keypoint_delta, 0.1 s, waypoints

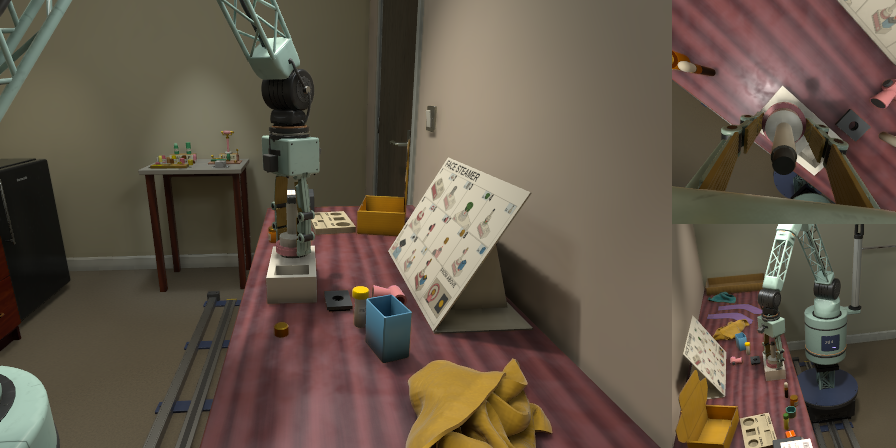R -101 329 949, 0 100 0, 61 0 -79, 80. Base. Camera 423, 0 29 96, 100 0 0

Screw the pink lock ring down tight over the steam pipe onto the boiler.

R500501500547499510451499489 B500500500
